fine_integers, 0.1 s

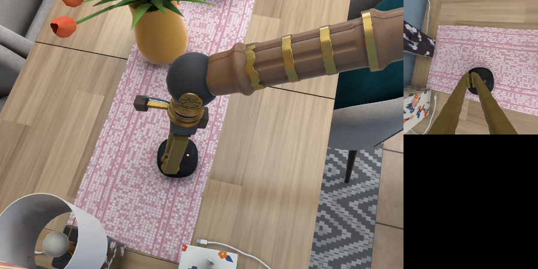R 623 1058 66, 1 29 -96, 88 -46 -14, 0. Camera 292 1096 981, 36 -14 -92, -51 -86 -7
62281,105832,6636,-24775,-14704,-2259,0

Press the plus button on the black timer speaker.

62199,105737,7885,-24768,-14703,-2259,4000
